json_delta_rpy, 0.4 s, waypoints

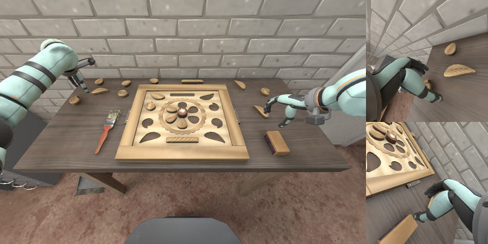R 468 -307 111, 0 0 -100, 94 33 0, 52, tips 12 7 105, 17 71 105, 3 72 105. L 681 462 75, 0 0 -100, -61 -80 0, 67, tips 13 1 105, 18 -79 105, 3 -79 106. Base. Head 0 40. Camera 182 0 452, 62 0 -79, 0 -100 0

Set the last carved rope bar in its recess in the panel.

{"right": {"position": {"x": 0.1, "y": -0.4, "z": -0.4}, "rotation": {"roll": 0.0, "pitch": -0.1, "yaw": 0.0}, "thumb": {"thumb_x": -0.2, "thumb_y": 0.1, "thumb_z": 0.0}, "index": {"index_x": 0.0, "index_y": 0.2, "index_z": 0.0}, "middle": {"middle_x": 0.0, "middle_y": -0.7, "middle_z": 0.0}}, "left": {"position": {"x": -0.3, "y": -0.8, "z": 0.0}, "thumb": {"thumb_x": 0.1, "thumb_y": -0.1, "thumb_z": 0.0}, "index": {"index_x": 0.0, "index_y": 0.4, "index_z": 0.0}, "middle": {"middle_x": 0.0, "middle_y": 0.1, "middle_z": 0.0}}, "base": {"forward": 55.0, "left": 1.0, "turn_left": 0.0}}
